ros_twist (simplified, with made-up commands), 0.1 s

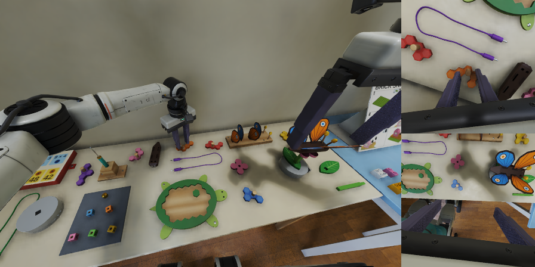R 309 -270 310, 0 0 -100, 0 -100 0, 128. L 558 40 46, 0 0 -100, -59 81 0, 36. Base. Camera 152 -7 499, 71 -6 -70, -8 -100 0

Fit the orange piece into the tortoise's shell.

right_twist: {linear: {x: 0.000, y: 0.000, z: 0.000}, angular: {x: 0.00, y: 0.00, z: 0.00}}
right_gripper: {position: 0.128}
left_twist: {linear: {x: 0.003, y: -0.001, z: -0.055}, angular: {x: 0.00, y: 0.00, z: 0.00}}
left_gripper: {position: 0.036}
cmd_vel: {linear: {x: 0.000, y: 0.000}, angular: {z: 0.00}}
